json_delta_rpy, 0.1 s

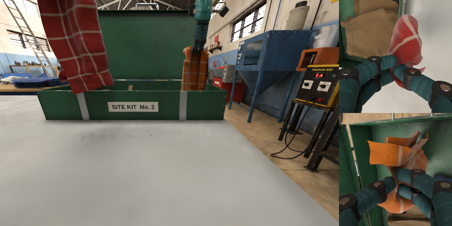R 731 -109 248, 43 1 -90, -91 0 -43, 0, tips 0 -7 144, 12 7 145, -12 8 146. L 511 225 362, 30 1 -95, -95 -1 -30, 0, tips 0 6 143, 12 -6 145, -12 -7 146. Base. Head 0 20. Camera 186 0 172, 94 0 -34, 0 -100 0

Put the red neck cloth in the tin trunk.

{"right": {"position": {"x": 6.9, "y": -0.8, "z": -1.1}, "rotation": {"roll": 0.1, "pitch": -0.7, "yaw": 0.0}}}
